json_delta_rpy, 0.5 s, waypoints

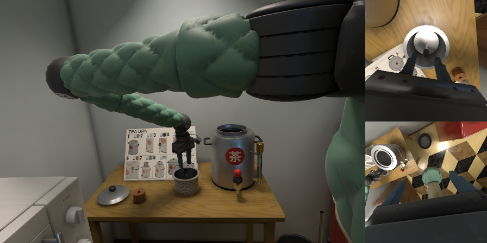R 687 1 704, 0 0 -100, 0 -100 0, 110. L 609 576 145, 0 0 -100, -86 51 0, 44. Base. Camera -262 317 595, 93 27 -25, 26 -96 -8

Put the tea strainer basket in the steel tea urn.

{"right": {"position": {"x": 0.4, "y": 0.3, "z": -0.1}}, "left": {"position": {"x": -0.3, "y": -0.7, "z": -35.7}}}
